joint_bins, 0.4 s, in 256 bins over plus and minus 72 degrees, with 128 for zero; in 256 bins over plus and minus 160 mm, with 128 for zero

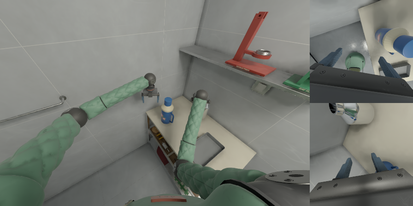R joints 19 -5 28 111 -8 -92 -105, 756 -493 275, 51 -19 -84, -81 24 -54, 58. L joints 65 14 -72 87 64 -99 58, 792 -105 331, -1 0 -100, -15 -99 0, 110. Torso joints 931. Base. Camera 148 -17 915, 72 -14 -68, -19 -98 0

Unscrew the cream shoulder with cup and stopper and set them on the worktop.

123 135 118 128 126 139 115 135 130 118 127 117 127 129 125 255 127 128 128 128
